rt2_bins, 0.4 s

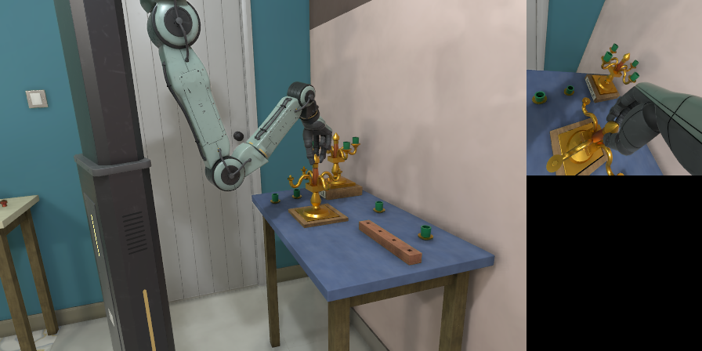R 560 -21 223, 0 0 -100, 96 28 0, 22, tips 20 32 148, 31 73 151, 8 74 150, -13 52 67. Base. Camera -295 -857 470, 58 78 -25, 80 -60 -5

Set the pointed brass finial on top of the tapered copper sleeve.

0 128 128 128 128 128 35 239 128 128 128 128 128 128 128 128 128 128 128 128 128 128 128
